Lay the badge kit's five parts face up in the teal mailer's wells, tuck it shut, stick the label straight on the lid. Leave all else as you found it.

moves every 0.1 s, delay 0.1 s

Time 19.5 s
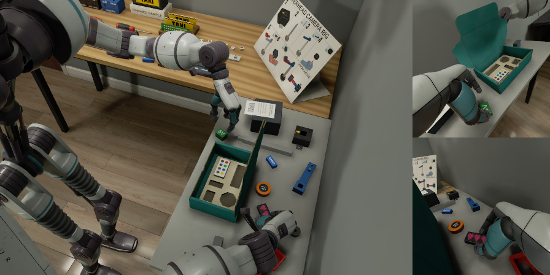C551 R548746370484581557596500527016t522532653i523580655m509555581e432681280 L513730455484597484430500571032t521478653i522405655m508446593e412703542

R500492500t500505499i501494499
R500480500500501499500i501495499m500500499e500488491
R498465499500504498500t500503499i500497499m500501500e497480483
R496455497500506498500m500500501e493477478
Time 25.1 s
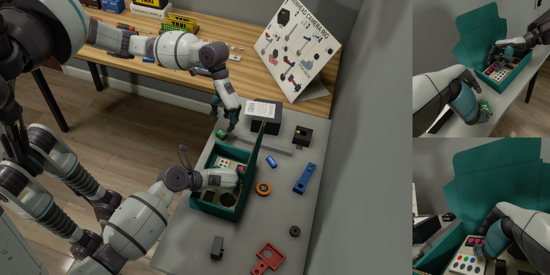C551 R524740408547570555588472461022t523528653i523586655m509555583e407714295 L513730455484597484430500571032t521478653i522405655m508446593e413703542

Rt499495500
Rt499495500
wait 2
R500492500 L500510501
R499482500500499500500t498494501i499503500m500499502 L500520501
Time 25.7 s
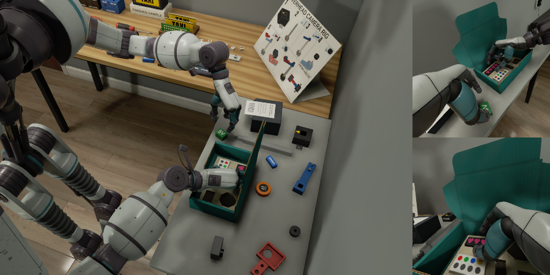C551 R524739408546570555588472461026t522524653i523586655m509555583e408713295 L513731455484597484430500571032t521478653i522405655m508446593e412703542

R492474495497495501500t499495500i499507499m500499506e510481480 L500526501
R485471489493491502500t499495500i498510499m500500507e513468467 L501526501t500498500i500501500
R479468484490488502500t500494500i499510499m500500506e512458459 L500521500500499500500t500495500i500505500
R475465481489486502500t500497500m500500504e511452456 L500514500
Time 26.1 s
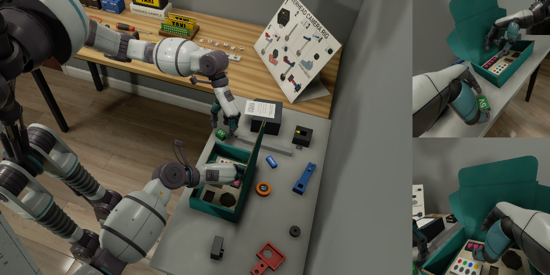C551 R518728404539575553592470474037t521518653i521596655m509555590e412702283 L514742456484597484429500571030t521477653i522406655m508446593e409706539

R475463479489485503500t500499500i500503500e510447455 L500507500500500499500t500496500i500505500
R476464478488485503500t500501500m500500502e509444458 Lt500496500i501505500
R480461477488485503500e508439461
R484460476488485503500e507437465 Lt500496500i501505500
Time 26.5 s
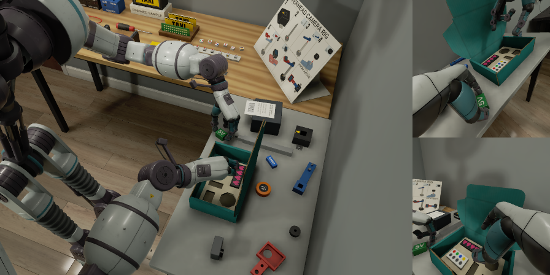C551 R508712394527585546596471499039t521517653i521599654m509554593e415679266 L514743456484597484429500571022t522472653i523413655m509446593e408707539

R489458475488485502500e506435468 Lt500496500i500504500
R493457475488485502500e505433471 Lt500499500i500501500
R500455474489484501500e503432476 Lt500496499i500504499m500500498
R506455474490484501500 Lt501493498i501508498m500501496
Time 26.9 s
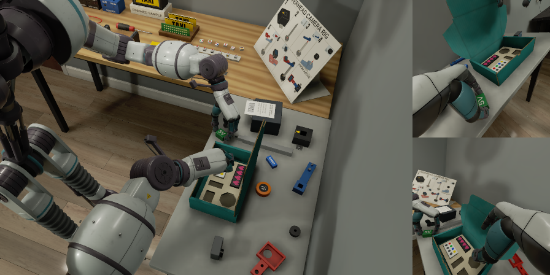C551 R504695383517592535593474524039t521517653i521599654m509554593e417653254 L514743456484597484429500571021t522471653i523414655m509446593e408707539

R515456474490484501500 Lt501491498i501509498
R523459475491483501500 Lt501490498i501509498m500500496
R534467479493483501500 Lm500500496
R542478485494484501500 Lm500500496
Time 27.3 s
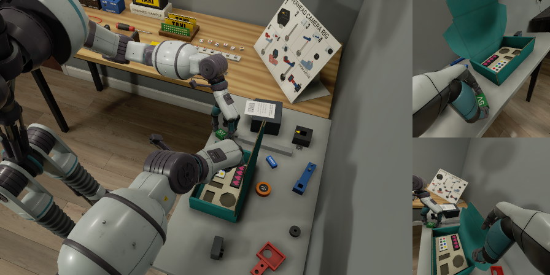C551 R513679372509596526585479549039t521517653i521599654m509554593e419630251 L514743456485598484429500571019t522470653i523415654m509446588e408707539

R548496494495484501500 Lm500500496
R549513503497483501500
R544528511497483502500 Lm500500496
R538535516497483502500e539521533
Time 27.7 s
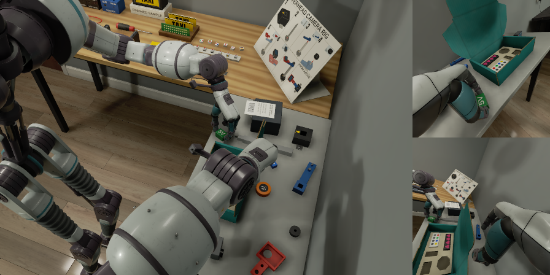C551 R532683372501598522570484570039t521517653i521599654m509554593e434630261 L514744456484598484429500571019t522470653i523415654m509446583e408707539

R531540519498483502500e537526536 Lm500500496
R525543521498483503500e534530538
R520546522498484503500e532531541
R517547523498484503500e530530543 Lt500491499m500498499
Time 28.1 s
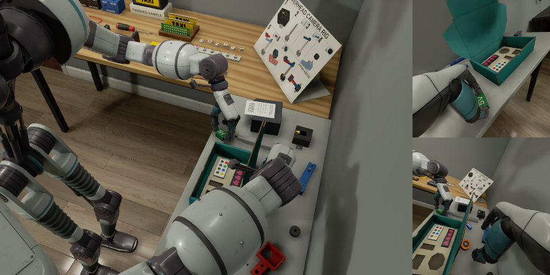C551 R543701381490598518551489585039t521517653i521599654m509554593e450642278 L514744456484598484429500571019t522470653i523415654m509446580e408707539

R513547524497484504500e528527546
R509549525496484504500e527525548
R506545525496485503500e523520547
R503542523495486502500e519517544
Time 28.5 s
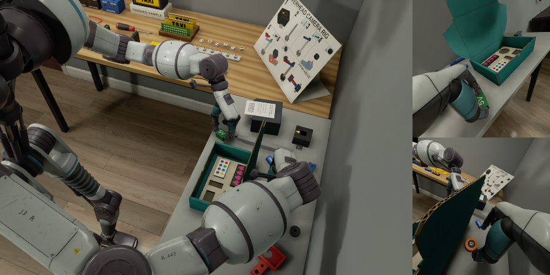C551 R548721391481597511529495595039t521517653i521599654m509554593e461654298 L514744456484598484429500571020t521470653i523415654m509444579e408707539

R501532518495489500500e514511535
R500522512496493500500e509507524
R500511506498497499500e504503512
Re501501503
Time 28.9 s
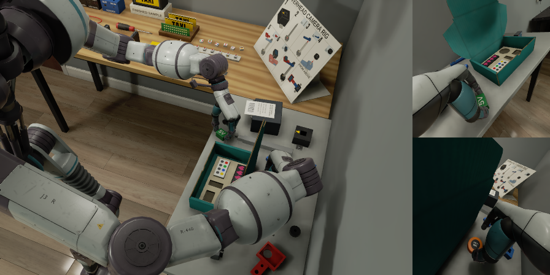C551 R548732397479598504518500598039t521517653i521599654m509554593e466657309 L514744456484597484429500571020t521470653i523415654m509444579e408707539

hold
R500500499500500500500
hold
L500498500
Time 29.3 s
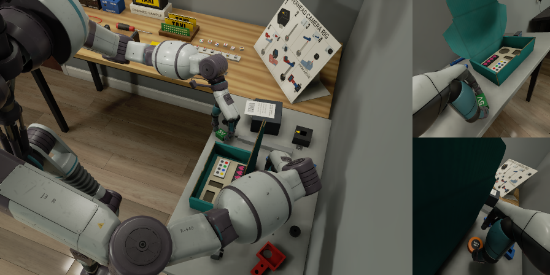C551 R548732396480598504518500598039t521517653i521599654m509554593e466657309 L514744456484597484429500571020t521470653i523415654m509444579e408707539

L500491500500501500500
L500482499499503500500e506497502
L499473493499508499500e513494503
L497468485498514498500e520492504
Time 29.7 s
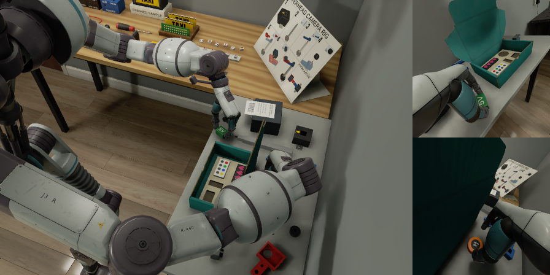C551 R548732397480598504518500598039t521517653i521599654m509554593e466657309 L513736454484597484433502575020t521470653i523415654m509444579e411705540

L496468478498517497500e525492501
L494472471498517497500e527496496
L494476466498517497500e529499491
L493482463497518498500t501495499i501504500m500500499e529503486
